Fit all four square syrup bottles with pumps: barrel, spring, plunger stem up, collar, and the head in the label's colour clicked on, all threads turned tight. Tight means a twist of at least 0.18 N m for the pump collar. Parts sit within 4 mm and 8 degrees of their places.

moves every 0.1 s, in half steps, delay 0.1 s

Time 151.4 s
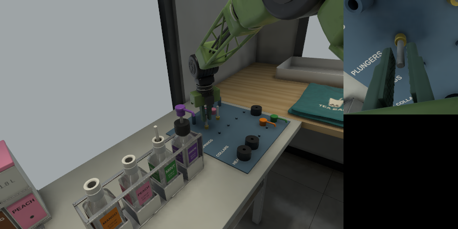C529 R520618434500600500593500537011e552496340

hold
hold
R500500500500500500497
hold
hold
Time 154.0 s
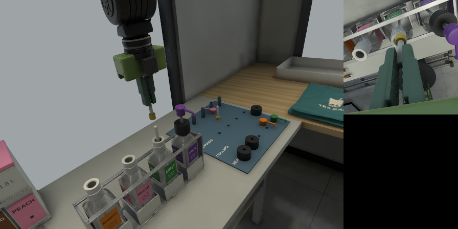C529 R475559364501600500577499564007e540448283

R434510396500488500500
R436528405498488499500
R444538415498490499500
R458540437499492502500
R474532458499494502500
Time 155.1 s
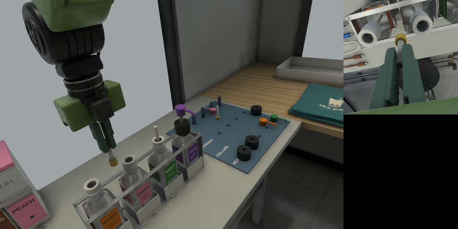C529 R456568335500600500568500573007e529445268

B501500523
B500501529
B499500522
hold
hold
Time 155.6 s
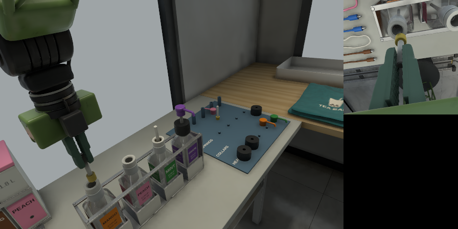C529 R447568324500600500563500578007e524445262

hold
hold
hold
R495508505
R489516510
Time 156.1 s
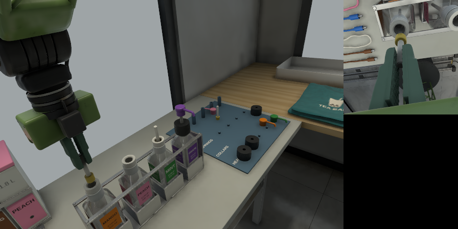C529 R447568325500600500563500578007e524445262

R490522508
R498518501
R500520500
R500528500
R500532500
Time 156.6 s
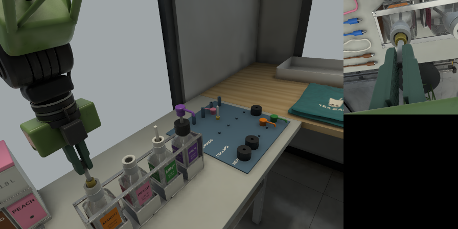C529 R445574326500600500563500578007e521448264

R500530500
R499518502
R500508500
hold
hold
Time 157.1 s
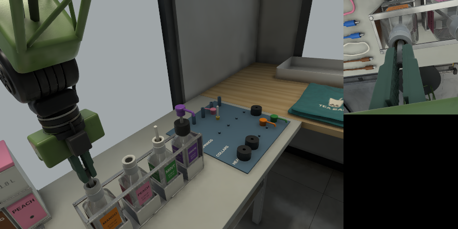C529 R445579326500600500563500578007e519450266

hold
hold
hold
R499502498
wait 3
R500502500500500500515
hold
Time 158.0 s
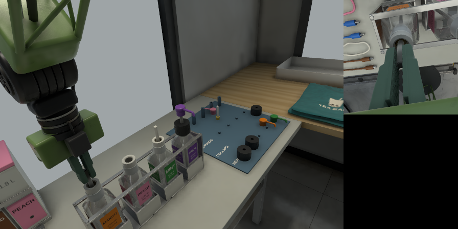C529 R445579326500600500563500578007e519450266

hold
hold
hold
hold
R500472500
R503442503
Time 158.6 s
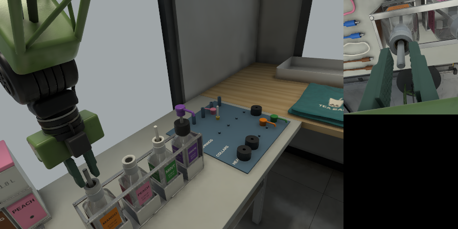C529 R445579326500600500563500578023e519450266

R514416516500504500500
R527414538500510500504
R547434564500514500500
R564458587500514500500
R573486600500514500500
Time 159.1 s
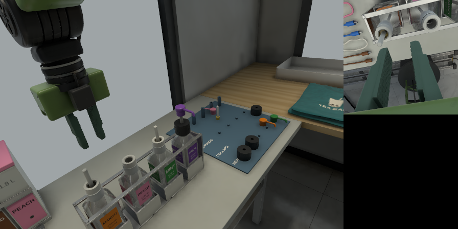C529 R452560336500600500569500573027e528445265

R576502603500514500500
R576514603500514500500
R576520603500512500500
R575526600500512500500
R573530600502514499500
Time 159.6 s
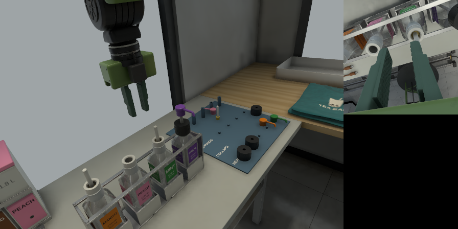C529 R473562363500600500577501564027e536448279

R574534598502514499500
R574536598500514500500
R574538598500514500500
R572540597500514500500
R572540595502514501500
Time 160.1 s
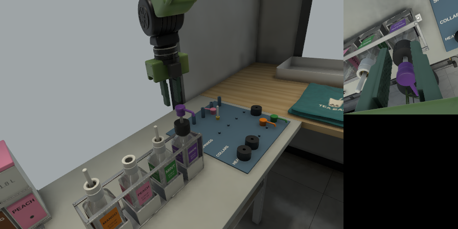C529 R492571389500600500585500553027e543456297

R572544597502514501500
R572544595501514498500
R570546597501514498500
R570546595502514501500
R570546595502512501500
